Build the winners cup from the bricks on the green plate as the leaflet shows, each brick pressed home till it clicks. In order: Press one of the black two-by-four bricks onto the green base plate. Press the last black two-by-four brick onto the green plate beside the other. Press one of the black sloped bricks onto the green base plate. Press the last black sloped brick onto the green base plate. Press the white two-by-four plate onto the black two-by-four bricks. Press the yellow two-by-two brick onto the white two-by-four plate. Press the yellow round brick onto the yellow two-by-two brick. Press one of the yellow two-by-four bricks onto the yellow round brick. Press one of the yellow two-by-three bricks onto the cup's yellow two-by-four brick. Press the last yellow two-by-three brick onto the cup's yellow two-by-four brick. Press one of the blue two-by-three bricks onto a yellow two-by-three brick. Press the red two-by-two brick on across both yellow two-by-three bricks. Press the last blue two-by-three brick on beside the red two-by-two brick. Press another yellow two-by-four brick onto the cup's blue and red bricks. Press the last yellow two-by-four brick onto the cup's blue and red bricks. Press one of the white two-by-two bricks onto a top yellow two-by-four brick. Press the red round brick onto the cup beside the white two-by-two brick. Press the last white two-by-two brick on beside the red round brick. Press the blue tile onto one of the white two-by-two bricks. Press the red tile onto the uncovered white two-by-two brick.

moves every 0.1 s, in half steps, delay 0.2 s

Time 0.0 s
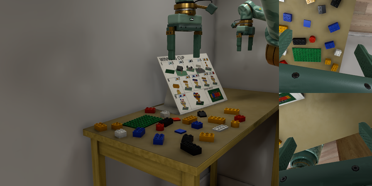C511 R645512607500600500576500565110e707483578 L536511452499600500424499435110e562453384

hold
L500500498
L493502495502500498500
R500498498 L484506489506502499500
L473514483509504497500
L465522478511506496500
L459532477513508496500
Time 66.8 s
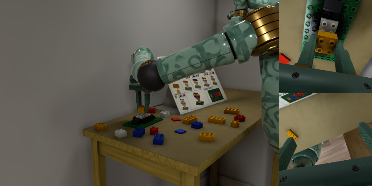C511 R633501595500600500581500558110e691472558 L502568509500600500421500561030e510523438

L502512500
L502514500
L500512500
L500508500
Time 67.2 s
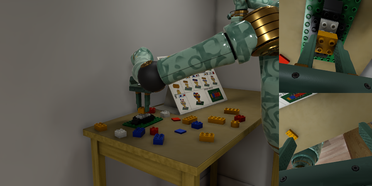C511 R633501595500600500581500558110e691472558 L502570509500600500421500561030e510524438

L500506498
L500510498
L500514498498500498500
L500518498
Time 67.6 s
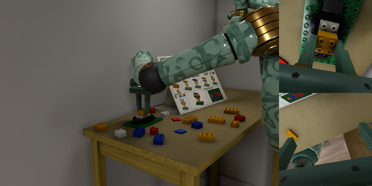C511 R634501595500600500581500558110e691472558 L502572509500600500421500561030e511525438

L501520496
L499520496
hold
hold
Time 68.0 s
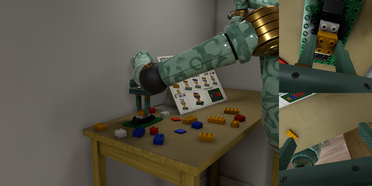C511 R634501595500600500581500558110e691472558 L502572509500600500421500561030e511525438

hold
L500510498
L502502498500500500513
L502500498
L502496500
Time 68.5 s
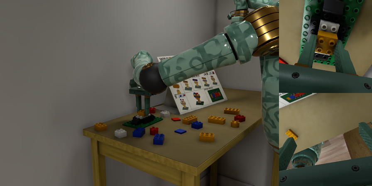C511 R634501595500600500581500558110e691472558 L502573509501600500421500561035e511525438

hold
L500494500
L500482498
L502468498
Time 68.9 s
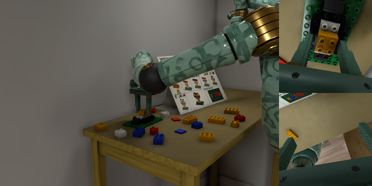C511 R634501595500600500581500558110e691472558 L502572509501600500421500561043e511525438

L509464497
L519468495500498500508
L536476490
L555484487500498500500
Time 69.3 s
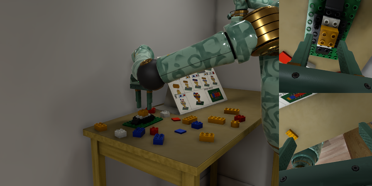C511 R633501595500600500581500558110e691472558 L503566509500600500421500561043e509522438

L572494484500496500500
L582500482
L595504480498496498500e502508498
L605508478498496498500e505510505
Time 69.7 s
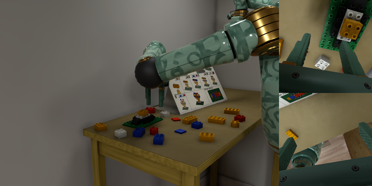C511 R633501595500600500581500558110e691472558 L516563506500600501419499559051e508520435

L610508477500496500500e508508512
L608508476500494500500e511506520
L610508477e513506529
L609508479498496498500e516506537
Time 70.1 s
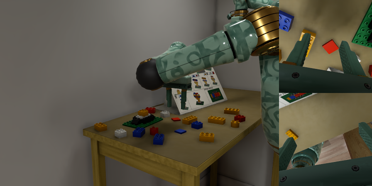C511 R633501595500600500581500558110e691472558 L539565502499600501417499556051e509522436

L609508479498496498500e521506544
L610508477500496498500e526508549
L608506476500496500500e533506557
L605506478500494500500e540506562
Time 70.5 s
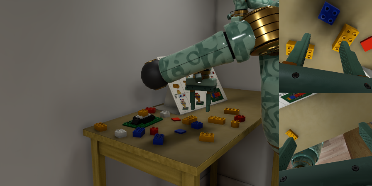C511 R633501595500600500581500558110e691472558 L562567497500600500416500553051e512523444

L597508480
L584510482500496498500
L563512487
L544516490
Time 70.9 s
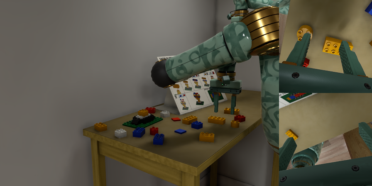C511 R634501595500600500581500558110e691472558 L584569493499600501414499550051e521524457

L526516492
L511514498
L502508498
hold
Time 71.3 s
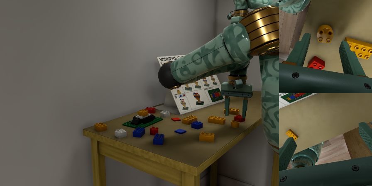C511 R633501595500600500581500558110e691472558 L593572491500600501413500550051e527526463

L500500500500498500500
hold
L500498500500500500500
L500500500
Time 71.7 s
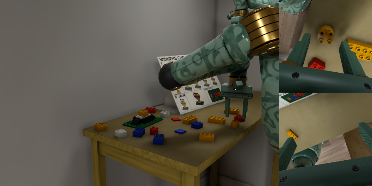C511 R633501595500600500581500558110e691472558 L593573491500600501413500549051e527527462

L500510498
L500520498
L500526498e507528485
L500528500e507530483
L500522500e504522489
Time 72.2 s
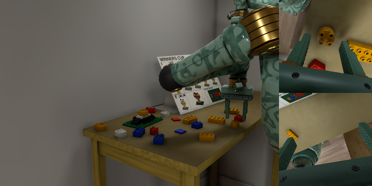C511 R633501595500600500581500558110e691472558 L593576491500600500413500549051e528529462

L500512498
L500504498
hold
L500500500
